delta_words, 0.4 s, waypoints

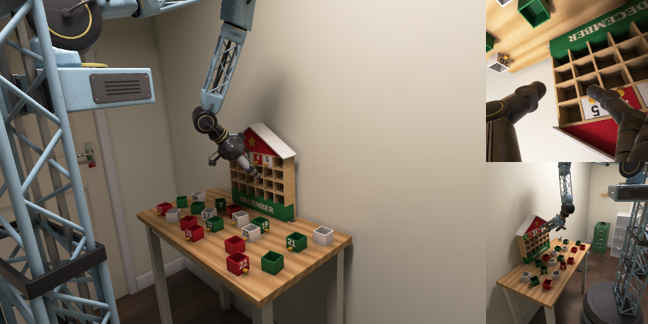R 13 320 1115, 56 78 30, -25 -19 95, 60, tips 0 -43 176, 30 125 157, 0 41 178, -30 125 157. Camera 562, -2 25 97, 100 7 0

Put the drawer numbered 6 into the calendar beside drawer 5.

R right 16 down 34 near 65 tipnear 2 cw 36 open 1t500500500i500500500m500501500r500500500
